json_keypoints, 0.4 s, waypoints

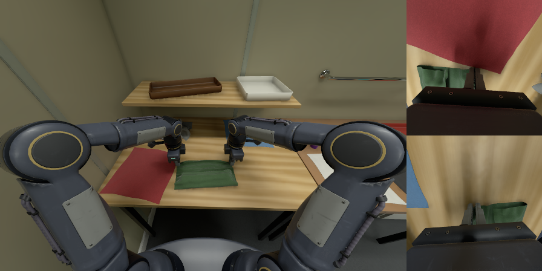R 456 -137 14, 0 0 -100, -100 -6 0, 6. L 452 123 14, 0 0 -100, 100 6 0, 2. Base. Head 0 42. Camera 56 0 550, 74 0 -67, 0 -100 0
{"right": {"points": [455.6, -137.6, 134.4, 468.7, -136.5, 14.4, 442.4, -138.1, 14.4]}, "left": {"points": [451.1, 122.5, 134.3, 462.5, 123.4, 14.3, 440.6, 122.1, 14.3]}, "base": [0.0, 0.0, 0.000], "head": [-0.001, 0.735]}

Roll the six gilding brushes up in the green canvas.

{"right": {"points": [452.5, -137.1, 145.3, 465.0, -136.1, 25.3, 439.8, -137.7, 25.3]}, "left": {"points": [449.8, 122.6, 146.0, 460.9, 123.5, 26.0, 437.0, 122.0, 26.1]}, "base": [0.2, 0.2, 0.000], "head": [-0.001, 0.736]}
